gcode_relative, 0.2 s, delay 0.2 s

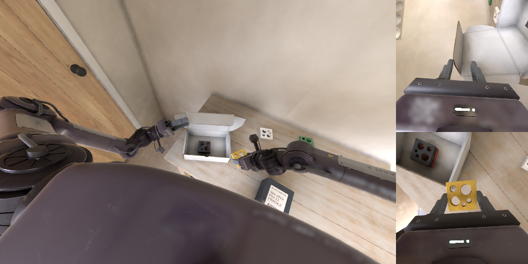R 392 -103 892, 31 28 -91, 67 -74 0, 69. L 431 195 996, 64 -76 11, 25 7 -97, 43. Base. Camera 120 22 1500, 48 17 -86, 34 -94 0

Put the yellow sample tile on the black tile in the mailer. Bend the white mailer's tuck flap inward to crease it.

T1 G91 G1 X6.0 Y53.7 Z0.6 A-0.2 B0.1 C-7.5 S59.8
T2 G91 G1 X-0.7 Y12.8 Z4.4 A1.2 B5.1 C3.2 S89.6
